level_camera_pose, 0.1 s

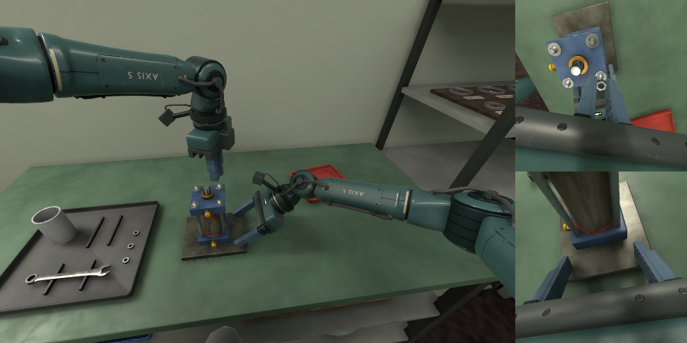R -49 472 377, -78 62 -10, -12 0 99, 85. L -95 311 402, -1 100 -1, 30 1 95, 13. Base. Camera 501, 0 61 80, 100 0 0
R488618344422562490488500599085 L476578350499600499530501595013 B500500500

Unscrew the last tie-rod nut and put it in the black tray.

R488621344424564490487501599085 L470573351499600499530501595010
